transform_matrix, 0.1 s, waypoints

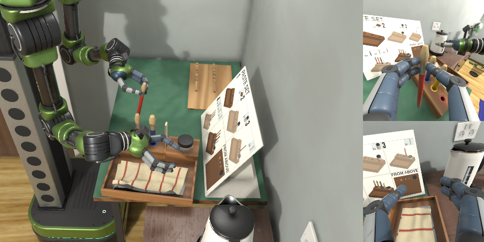R 494 -418 186, 93 -16 -32, -17 -99 0, 69, tips 0 -44 145, 12 42 147, -12 43 146. L 373 -135 225, 71 -68 -20, -68 -73 7, 9, tips 0 12 145, 12 -13 147, -12 -13 146. Base. Camera 499 -1165 1017, 2 74 -67, 100 1 3
right matrix: 0.311 -0.171 0.935 0.494 -0.053 -0.985 -0.163 -0.418 0.949 0.001 -0.315 0.186; gripper: 0.069; thumb: 0.000 -0.044 0.145; index: 0.012 0.042 0.147; middle: -0.012 0.043 0.146
left matrix: 0.194 -0.679 0.708 0.373 -0.089 -0.731 -0.677 -0.135 0.977 0.068 -0.202 0.225; gripper: 0.009; thumb: 0.000 0.012 0.145; index: 0.012 -0.013 0.147; middle: -0.012 -0.013 0.146
base: 0.000 0.000 0.000

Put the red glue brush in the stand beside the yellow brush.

right matrix: 0.311 -0.171 0.935 0.494 -0.053 -0.985 -0.163 -0.417 0.949 0.001 -0.315 0.186; gripper: 0.070; thumb: 0.000 -0.045 0.145; index: 0.012 0.043 0.147
left matrix: 0.027 -0.759 0.651 0.316 -0.014 -0.651 -0.759 -0.207 1.000 0.012 -0.028 0.221; gripper: 0.000; thumb: 0.000 -0.007 0.136; index: 0.012 0.004 0.139; middle: -0.012 0.003 0.139
